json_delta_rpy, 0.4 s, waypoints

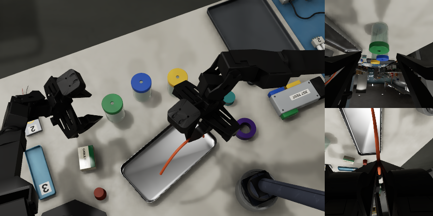R 144 131 200, -22 42 -88, -93 -36 6, 4. L 337 299 115, 7 -71 -70, 100 9 0, 66. Camera -62 283 959, 36 -15 -92, -39 -92 0

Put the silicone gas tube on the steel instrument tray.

{"right": {"position": {"x": 0.0, "y": 0.4, "z": -7.6}, "rotation": {"roll": -1.0, "pitch": 0.3, "yaw": -0.1}, "grip": 0.00}, "left": {"rotation": {"roll": -0.1, "pitch": 0.0, "yaw": 0.1}, "grip": 0.99}}
